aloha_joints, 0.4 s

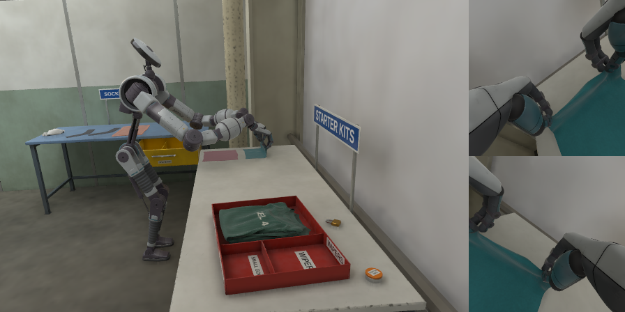R joints 66 19 -45 78 21 -65 33, 902 -68 880, 11 1 -99, 99 12 11, 0, tips 22 54 151, 29 71 155, 6 65 152. L joints 61 24 -39 83 22 -64 30, 886 136 879, 12 -2 -99, -99 9 -12, 0, tips 23 -53 151, 31 -70 154, 6 -65 151. Torso joints 509. Base. Camera 641 -2422 1539, 1 96 -29, 100 -2 -4
[1.064, 0.421, -0.689, 1.445, 0.387, -1.124, 0.520, 0.00, 0.023, -0.053, 0.151, 0.031, -0.070, 0.154, 0.006, -0.065, 0.151, 1.144, 0.336, -0.785, 1.357, 0.370, -1.127, 0.569, 0.00, 0.022, 0.054, 0.151, 0.029, 0.071, 0.155, 0.006, 0.065, 0.152, 0.509, 0.000, 0.000, 0.000]

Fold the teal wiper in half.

[0.979, 0.460, -0.673, 1.573, 0.302, -1.082, 0.582, 0.00, 0.025, -0.071, 0.143, 0.029, -0.052, 0.147, 0.006, -0.062, 0.150, 1.064, 0.386, -0.776, 1.503, 0.277, -1.101, 0.636, 0.00, 0.025, 0.074, 0.142, 0.029, 0.052, 0.147, 0.006, 0.061, 0.150, 0.509, 0.000, 0.000, 0.000]
